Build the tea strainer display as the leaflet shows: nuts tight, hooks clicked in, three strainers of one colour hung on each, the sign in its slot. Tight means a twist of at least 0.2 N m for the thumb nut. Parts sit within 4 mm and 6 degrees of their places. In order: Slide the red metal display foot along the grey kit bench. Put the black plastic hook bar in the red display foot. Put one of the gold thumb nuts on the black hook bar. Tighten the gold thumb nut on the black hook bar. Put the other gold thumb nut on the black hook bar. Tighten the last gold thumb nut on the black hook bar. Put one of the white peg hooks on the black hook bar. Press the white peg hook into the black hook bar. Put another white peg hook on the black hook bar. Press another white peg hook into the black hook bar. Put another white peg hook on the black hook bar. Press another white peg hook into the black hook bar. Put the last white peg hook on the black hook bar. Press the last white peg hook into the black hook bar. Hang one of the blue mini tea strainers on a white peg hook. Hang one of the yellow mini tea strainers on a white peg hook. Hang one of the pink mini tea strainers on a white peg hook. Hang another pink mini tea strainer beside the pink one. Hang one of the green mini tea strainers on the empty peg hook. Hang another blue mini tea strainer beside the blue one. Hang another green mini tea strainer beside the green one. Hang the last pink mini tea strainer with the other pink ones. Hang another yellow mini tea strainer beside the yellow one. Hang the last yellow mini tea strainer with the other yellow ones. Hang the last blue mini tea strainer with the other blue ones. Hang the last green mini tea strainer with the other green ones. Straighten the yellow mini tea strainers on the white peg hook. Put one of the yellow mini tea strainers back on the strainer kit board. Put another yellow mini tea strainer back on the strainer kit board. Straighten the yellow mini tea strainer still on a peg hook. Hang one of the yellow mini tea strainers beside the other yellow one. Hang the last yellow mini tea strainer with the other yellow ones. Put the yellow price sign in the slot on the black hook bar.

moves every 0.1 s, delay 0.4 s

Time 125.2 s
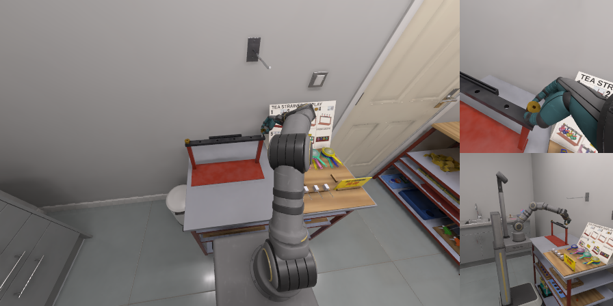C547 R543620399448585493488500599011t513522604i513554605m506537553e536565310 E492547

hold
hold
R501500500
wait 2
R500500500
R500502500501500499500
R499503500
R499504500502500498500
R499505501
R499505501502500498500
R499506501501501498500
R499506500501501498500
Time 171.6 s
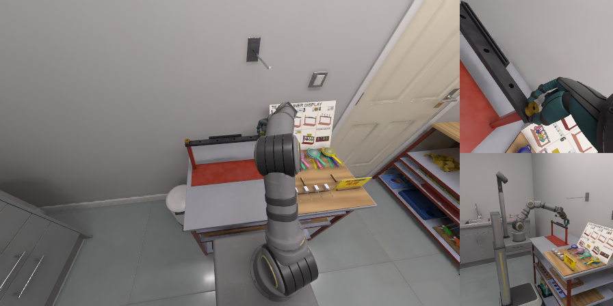C547 R542627399500600500467500594007t502524605i522550605m505536561e527562304 E492547

Rt503499500i498503500
Rt502496500i499505500
Rt499496500i500505500
Rt494498500i505502500
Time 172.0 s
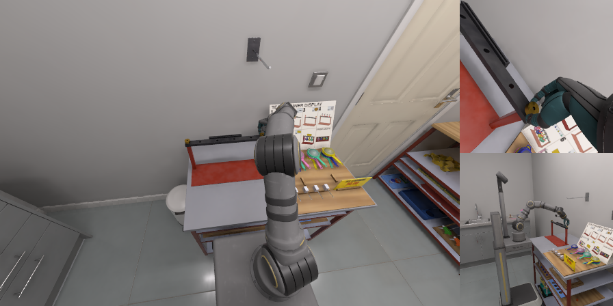C547 R542627399500600500467500594011t509521604i515553605m505536561e527562304 E492547

Rt489502500i511498500
Rt486506500i514494500
Rt489508500i510493500
Rt497509500i503492499
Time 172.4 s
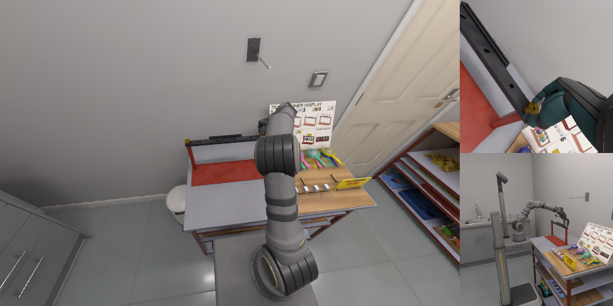C547 R542627399500600500467500594016t513518604i513558605m505536561e527562304 E492547

Rt505511499i496489498
Rt510512498i493488496
Rt511508499i494491497
hold
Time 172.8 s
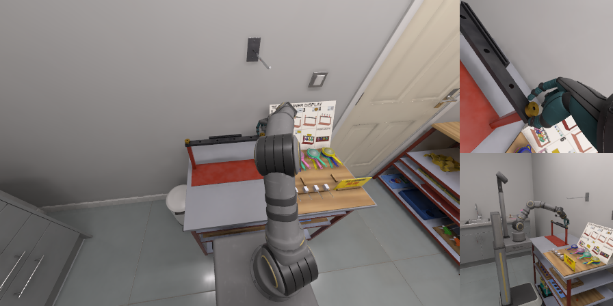C547 R542627399500600500467500594011t499522604i527554605m505536561e527562304 E492547

Rt511507499i495493497
Rt511508498i494493496
R500500500t512509497
Ri494492496
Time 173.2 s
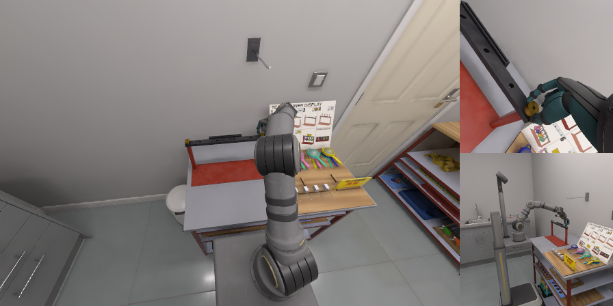C547 R543627399500600500467500594003t500527604i524548605m505536561e527562304 E492547

Rt511511497i495491497
Rt510512497i495490497
Rt509513497
Rt504499500i497501500
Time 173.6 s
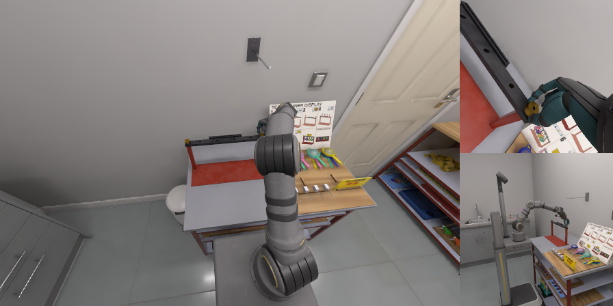C547 R543627399500600500467500594008t504523604i521551605m505536561e527562304 E492547

Rt502496500i499504500
Rt501496500i500505500
Rt497497499i503503499
Rt491500500i509500500
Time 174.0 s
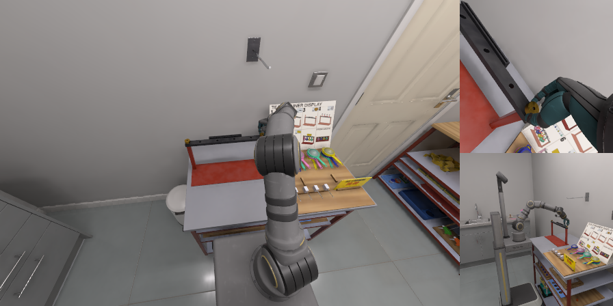C547 R543627399500600500467500594011t511521605i514554605m505536561e527562304 E492547

Rt486504500i513496500
Rt487507500i513494500
Rt493508499i506492499
Rt502511499i498490498
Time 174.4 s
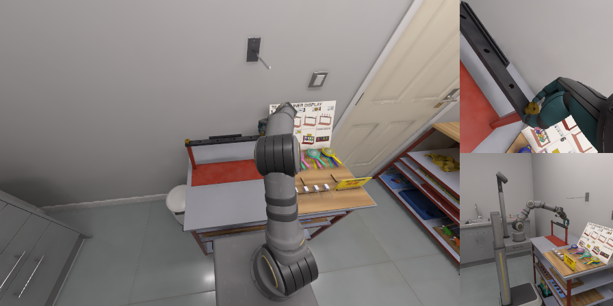C547 R542627399500600500467500594017t512518604i514558605m505536561e527562304 E492547

Rt509513499i493488497
Rt512509500
Ri495492498
Rt511508499i495493497
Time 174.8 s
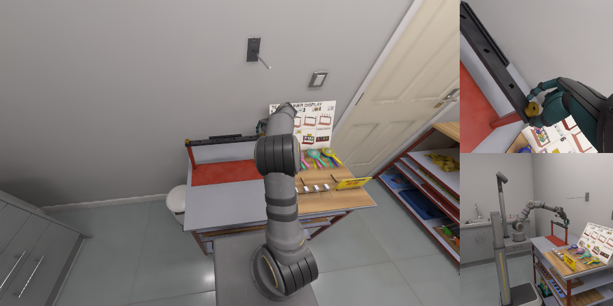C547 R543627399500600500467500594009t498523604i528553605m505536561e527562304 E492547

Rt511508498
Rt511509497i494492496
Rt512510497i494492496
Ri494492496
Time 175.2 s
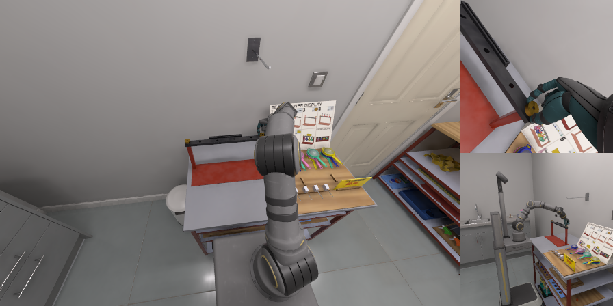C547 R543627399500600500467500594004t501526605i524549605m505536561e527562304 E492547

Rt511512497i495491497
Rt510512497
Rt505500500i496501500
Rt504498500i497503500
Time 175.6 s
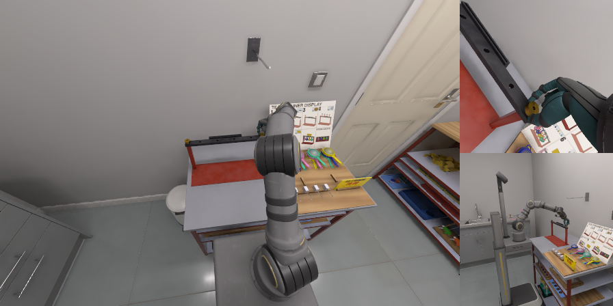C547 R542627399500600500467500594009t504523604i520551605m505536561e527562304 E492547

Rt503496500i498505500
Rt501497500i501504500
Rt494499500i507502500
Rt488503500i512497500
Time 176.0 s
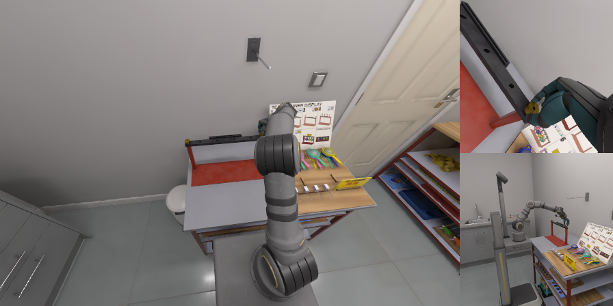C547 R542627399500600500467500594011t509521605i514554605m505536561e527562304 E492547

Rt486506499i513494499
Rt491508499i509493499
Rt499509500i502491499
Rt507512499i496489498
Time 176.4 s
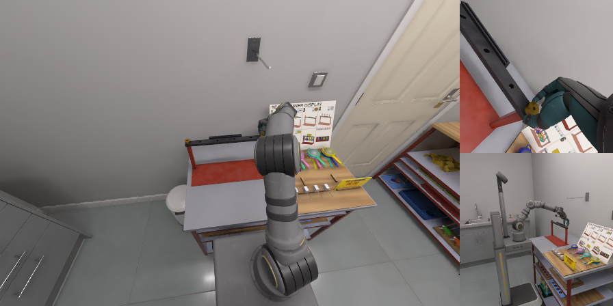C547 R542627399500600500467500594017t511517605i514559605m505536561e527562304 E492547

Rt510512499i493487497
Rt511508499i494492497
hold
Rt511507499i494493497
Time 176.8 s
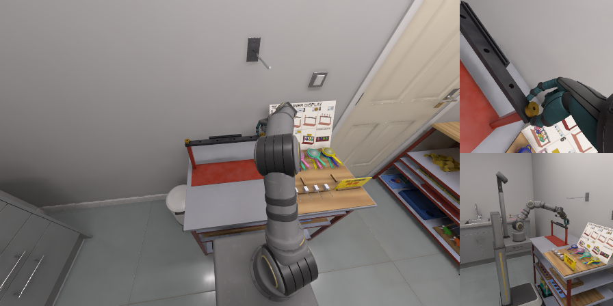C547 R543627399500600500467500594007t498524604i527551605m505536561e527562304 E492547

Rt511508498
Rt512509498i494493497
Rt513509497i494492496
Rt513510497i494492496
